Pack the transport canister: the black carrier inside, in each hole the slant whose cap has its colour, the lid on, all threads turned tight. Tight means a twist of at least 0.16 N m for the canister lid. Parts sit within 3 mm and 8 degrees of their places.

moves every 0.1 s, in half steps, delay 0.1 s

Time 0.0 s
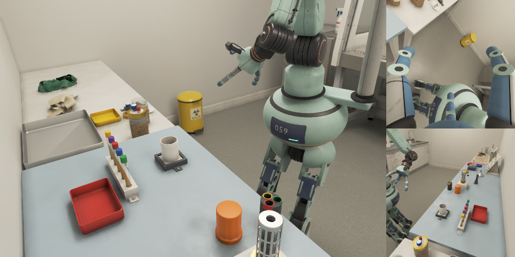C528 R536582509464560571575473560142t500418647i571541647m429541647e589475506

hold
B505500500
B518501500
B531502500
B536503500
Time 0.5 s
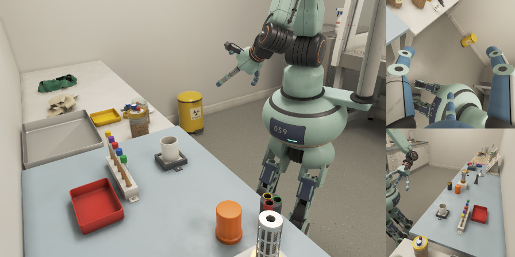C528 R533582506464561571575474560142t500418647i571541647m429541647e588475504

B529502500
hold
hold
hold
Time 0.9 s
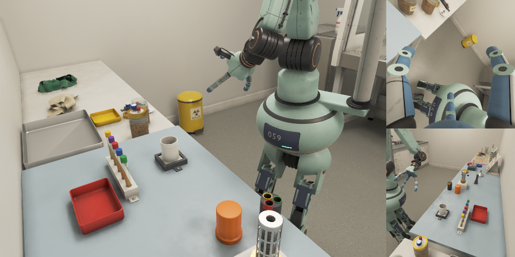C528 R526582497465560572575473560142t500418647i571541647m429541647e580475494

hold
hold
hold
hold
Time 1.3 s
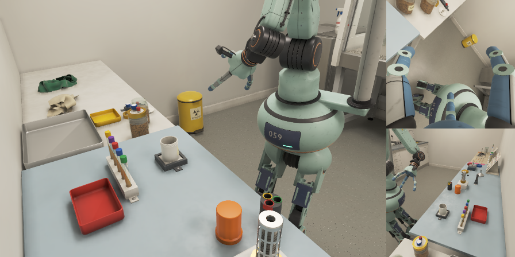C528 R527582498464560571575473560142t500418647i571541647m429541647e581475495

hold
hold
R500500496t500501500i499500500m501500500
R503502482497502502500t500512500i490494500m510494500
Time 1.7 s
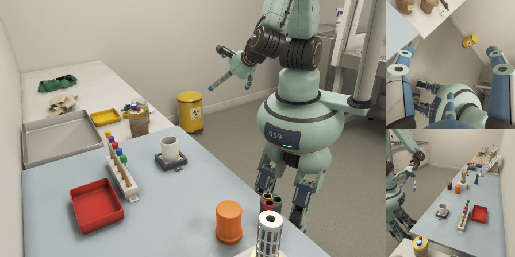C528 R527582498464560571575473560142t500418647i571541647m429541647e581475495

R504506462492504503500
R505510437488508503500t500511499i491495499m509495499
R507512417484512505500t500507499i491495499m509495499
R508514405480516506500t500506500i490495500m510495500
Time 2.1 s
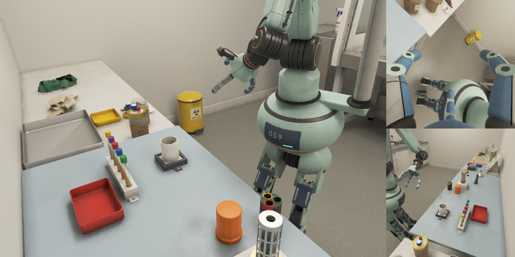C528 R528584487466564569579479558122t500431647i560535647m440535647e579476492

R511514401477518505500t500505500i490494500m510494500
R510512404475518506500t500506500i489494500m511494500
R509514402474520507500t500507500i490494500m510494500
R509514402471522506500t500508500i490494500m510494500
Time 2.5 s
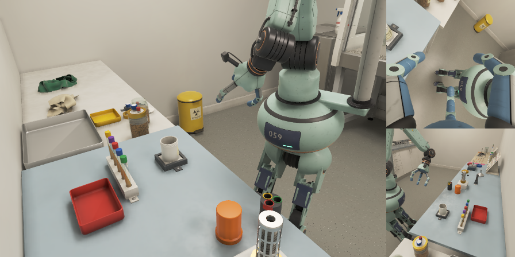C528 R531587463472575560588494548096t500440646i546527647m454527647e575479481

R509514402470522505500t500508500i496497500m504497500
R509514402470524505500t500508500i496497500m504497500
R508514400469524503500t500509500i497498500m503498500
R510514399469524500500t500509500
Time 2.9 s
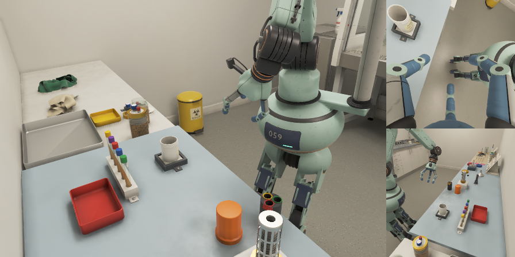C528 R533591441479586547595506532080t500450647i540523647m460523647e573482474

R509514402469526500500t500502500i494497499m506497499
R509514402469526500500t500509499i484491497m516491497
R508514405471524499500t500504500i496498500m504498500
R508514405472524497500t500502500i504502501m496502501
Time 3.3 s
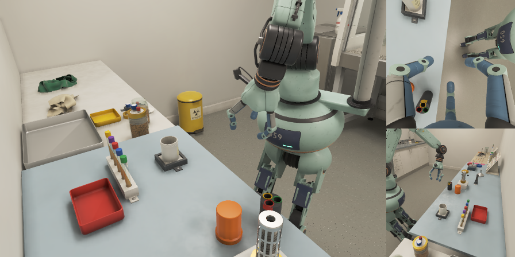C528 R535594419486594531599511511058t500458646i530517645m470517645e571486467

R508514400472526497500
R508514400473524495500
R508516400475522494500
R509516402477522493500
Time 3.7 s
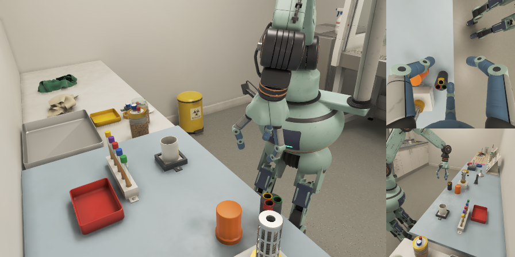C528 R537597400492598517599509494071t500457646i538522647m462522647e569490461

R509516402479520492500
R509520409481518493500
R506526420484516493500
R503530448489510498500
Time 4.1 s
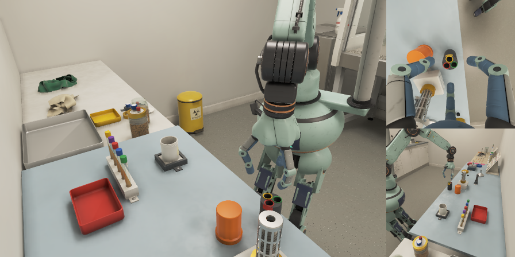C528 R539602377500600503597501477072t500457646i538522647m462522647e566500449

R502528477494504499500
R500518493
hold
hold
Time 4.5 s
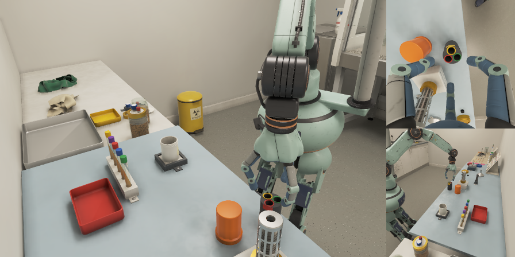C528 R540606374500600500597500476072t500457646i538522647m462522647e565503447

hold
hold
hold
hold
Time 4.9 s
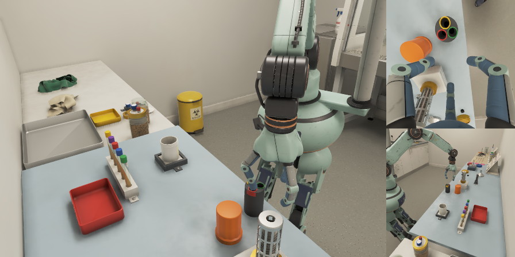C528 R540606374500600500597500476072t500457646i538522647m462522647e565503447

hold
R493504516500496500500
R487508532500492500500
R477510550500486500500
R474514559500480500500
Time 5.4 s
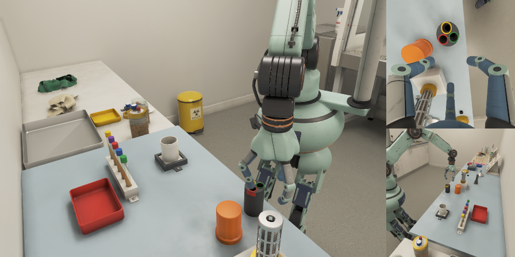C528 R538607379500600500598500480072t500457646i538522647m462522647e564500450

R474520557500478500500
R481528545500482500500
R487538527500488500500
R494542513
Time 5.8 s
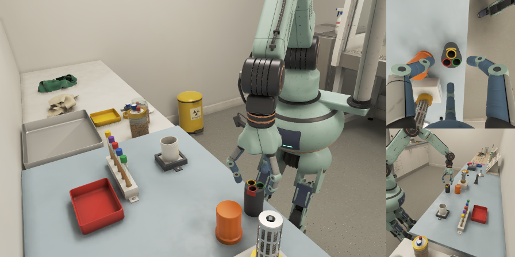C528 R533611389500600500600500493072t500457646i538522647m462522647e563498454

R498538504
R500526500
hold
hold
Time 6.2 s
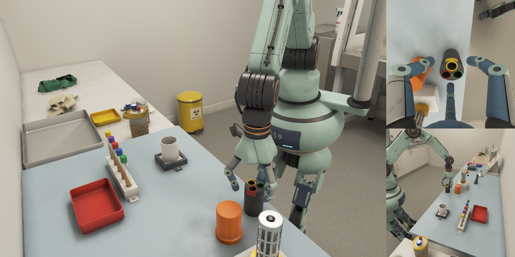C528 R532619391500600500600500495072t500457646i538522647m462522647e561501451

R500500500
hold
Rt500506500i495497500m505497500
R500500500500498500500t500512500i489494500m511494500
Rt500512500
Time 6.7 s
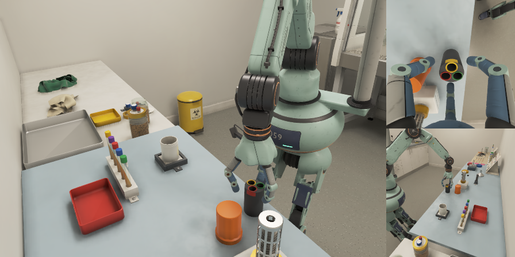C528 R532619391500600500600500495070t500457646i538521647m462521647e561501451

Rt500512500i489494500m511494500
Rt500502500i497498499m503498499
Rt500507498i490494497m510494497
Rt500512495i483490493m517490493
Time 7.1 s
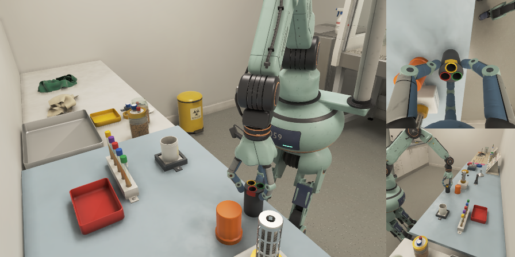C528 R532619391500600500600500496046t500470647i527516647m473516647e561501451

Rt500517494i479488491m521489491
R500496500i480489491
R498480501
R496464505500504500500t500515494m519489491
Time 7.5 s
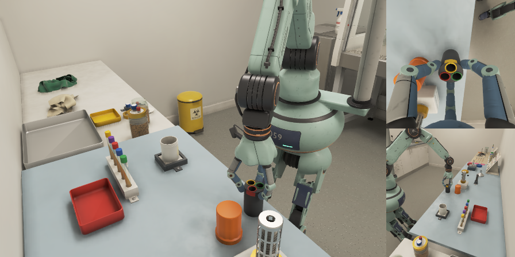C528 R532618391500600500600500496043t500471646i526515646m474515646e561500452

R489458512500518500500
R480460520500534500500
R472468530500548500500
R464474537500560500500
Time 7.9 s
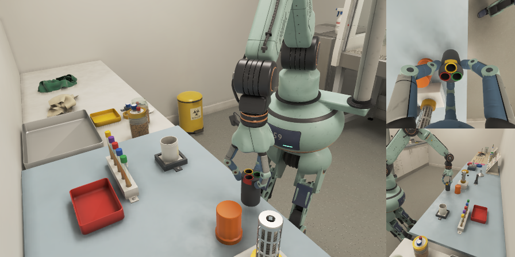C528 R529610394500600500598500478043t500471646i526515646m474515646e561495458

R462480538502564499500
R461482536503564501500
R464486537503566501500
R466486536500566500500
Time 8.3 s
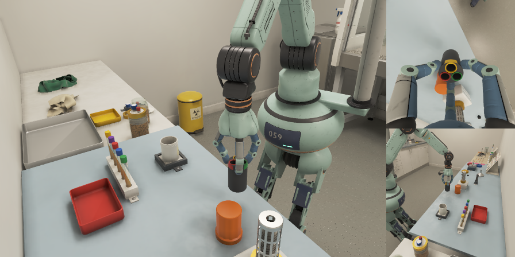C528 R521605402500600500577500436043t500471646i526515646m474515646e559493463

R466486533500564500500
R466488533501564502500
R468488532501564502500
R470488531500564500500
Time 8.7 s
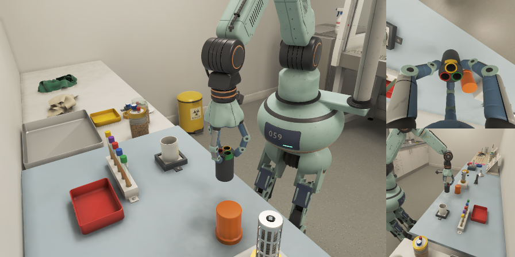C528 R514603409500600500542500409043t500471646i526515646m474515646e558491466

R470488531502566499500
R472488530502564499500
R470488528501564502500
R469488529501566502500
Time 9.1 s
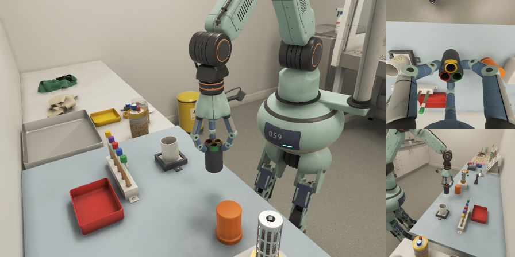C528 R508600416501600500495500400043t500471646i526515646m474515646e557490470

R470488531500566500500
R470486531500564500500
R470486531501564502500
R470488531501566502500
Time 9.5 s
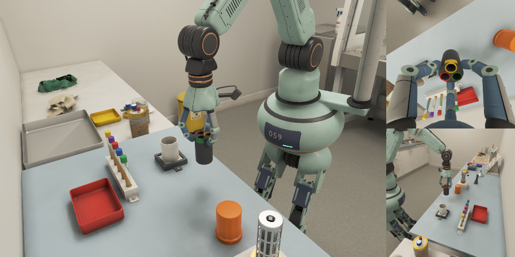C528 R500597423500600500443500418043t500471646i526515646m474515646e555489474

R470488531500566500500
R468488532500566500500
R468488532500566500500
R468490532500564500500
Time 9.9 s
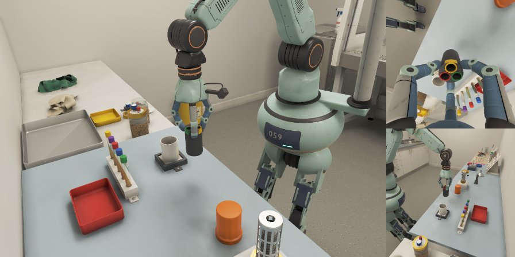C528 R494595430500600500411500455043t500471646i526515646m474515646e553489477

R465488534500564500500
R463488535503566501500
R462488538503566501500
R461488539500564500500
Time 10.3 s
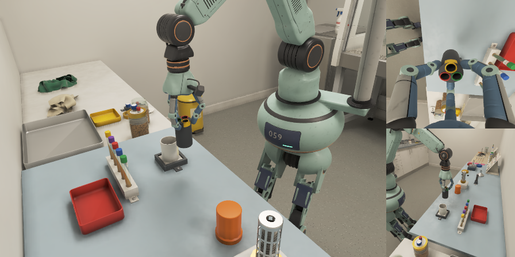C528 R487592436500600500400500496043t500471646i526515646m474515646e551489479

R460488542500562500500
R462488541501556502500
R466490533501544502500
R477494524500528500500
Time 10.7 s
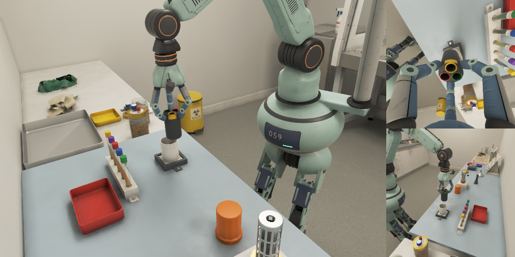C528 R479590445500600500409500541043t500471646i526515646m474515646e548489482

R487496513500514500500
hold
hold
hold
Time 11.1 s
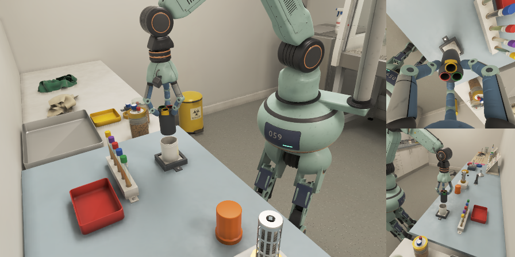C528 R475589449500600500415500553043t500471646i526515646m474515646e547490483

hold
R497500507
R497500514
R496500517
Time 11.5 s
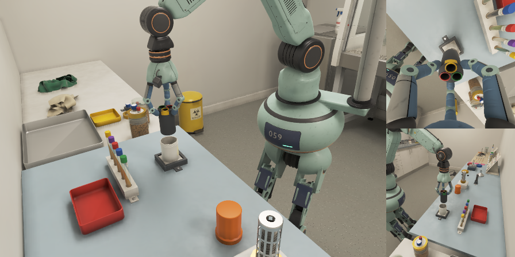C528 R475589450500600500415500553043t500471646i526515646m474515646e547490483

R497500514
hold
R498498501
hold
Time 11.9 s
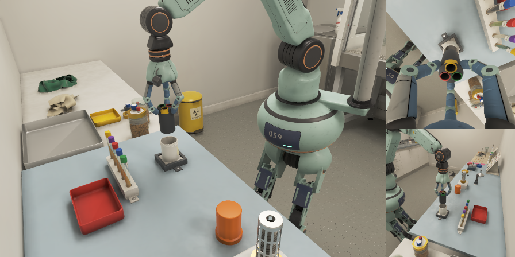C528 R474589452500600500415500553043t500471646i526515646m474515646e547489484

R500500500
R500504500
R500516500
R501530502498502501500
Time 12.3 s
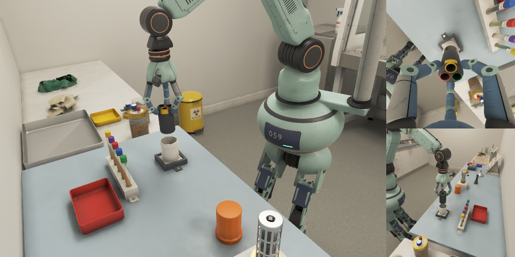C528 R474590452500600500415500553043t500471646i526515646m474515646e546490484

R499540503
R499546503
R500546500
R501546497
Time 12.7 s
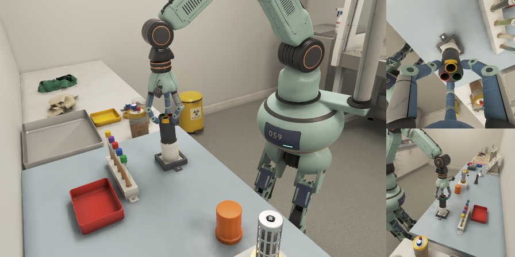C528 R474600452500600499416500554043t500471646i526515646m474515646e543492482

R500548500
R500546500
R500544500
R500540500
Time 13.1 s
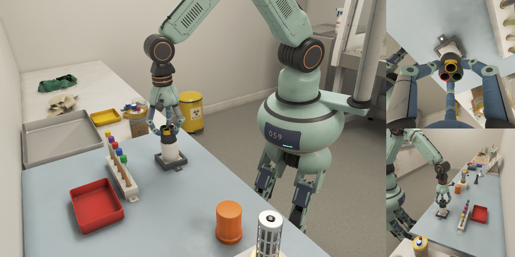C528 R474609452500600499416500553043t500471646i526515646m474515646e540495481

R500530500
R500520500
R500510500
hold
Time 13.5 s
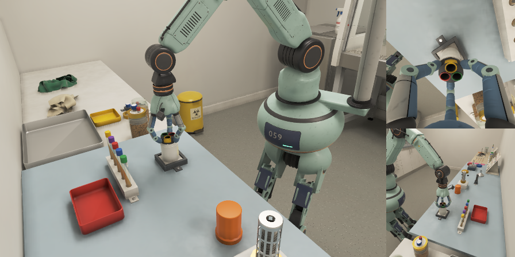C528 R474615452500600499415500553043t500471646i526515646m474515646e537498480

hold
Rt500508497i490494496m510494496
Rt500501500i499500500m501500500
Rt500498500i502501500m498501500
Rt500496500i503502500m497502500
Rt500493500i505503500m495503500
Rt500493500i505503500m495503500
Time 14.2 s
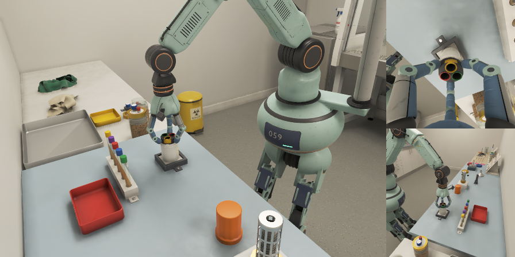C528 R474615452500600499415500553049t500468646i528516646m472516646e537498479

Rt500496500
hold
hold
hold
R500490500
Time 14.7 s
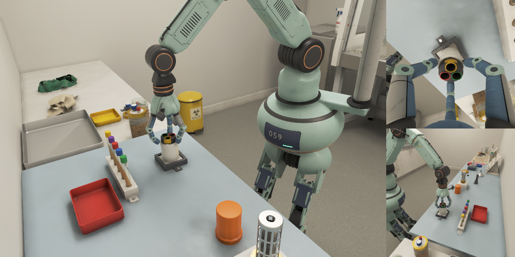C528 R474615452500600499415500553059t500463646i533519647m467519646e537498479

R500470500
R497456495499494503500
R491452486497484507500
R481458470493470511500
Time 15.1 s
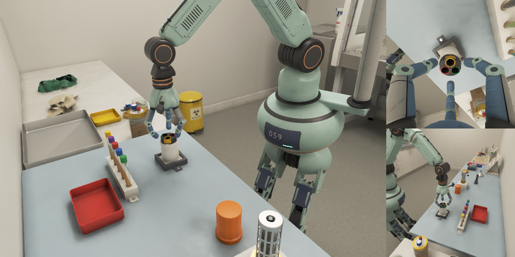C528 R473607451497600498413498549059t500463646i533519647m467519646e541494481

R469470455492456517500
R464482447494446520500
R464486442497440521500
R464488442499438522500
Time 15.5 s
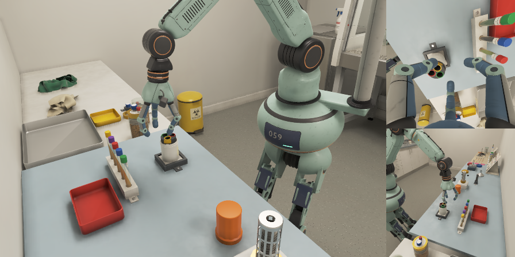C528 R466602440486599491402487513059t500463646i533519647m467519646e541495479

R463488445501438523500
R464488447502440522500
R464488447506440520500
R461488442510438520500
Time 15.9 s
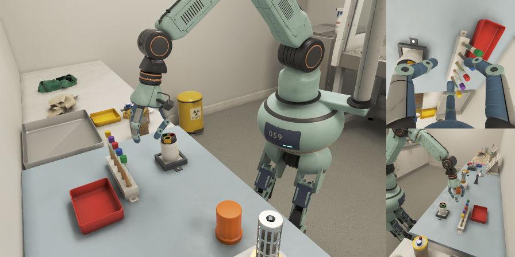C528 R458599428476596485409472468059t500463646i533519647m467519646e540498475

R459488438512436519500
R462494444512442516500
R469506455511450514500
R480520468508464509500
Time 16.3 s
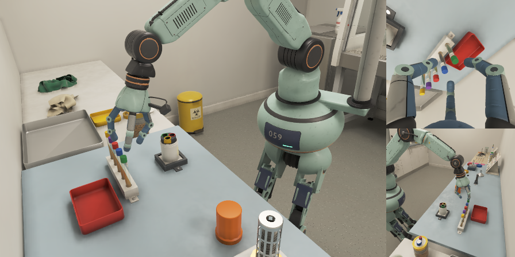C528 R450597417472595483432468434059t500463646i533519647m467519646e536503471

R487536482505480504500
R494544494502492503500
R499540498
R502528499500500500500
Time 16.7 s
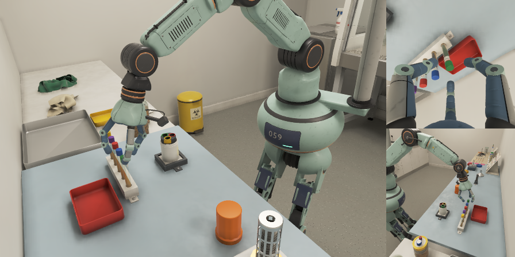C528 R448606413471594482444468424059t500463646i533519647m467519646e532509467

hold
R500502500
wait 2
Rt500511500i490494500m510494500
hold
